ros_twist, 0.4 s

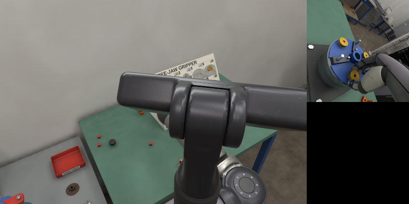R 502 -356 963, 1 0 -100, -84 -54 -1, 18, tips 12 25 104, 21 55 106, 5 56 105, -8 34 51. Base. Camera -73 125 1721, 68 -35 -64, -50 -87 -5

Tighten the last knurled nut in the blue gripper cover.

twist: {linear: {x: 0.000, y: -0.004, z: 0.001}, angular: {x: 0.01, y: 0.02, z: -0.84}}
gripper: {position: 0.004}
thumb: {thumb_x: 0.000, thumb_y: 0.000, thumb_z: 0.000}
index: {index_x: -0.001, index_y: -0.003, index_z: 0.001}
middle: {middle_x: 0.000, middle_y: 0.000, middle_z: 0.000}
ring: {ring_x: 0.000, ring_y: 0.003, ring_z: -0.004}
cmd_vel: {linear: {x: 0.000, y: 0.000}, angular: {z: 0.000}}
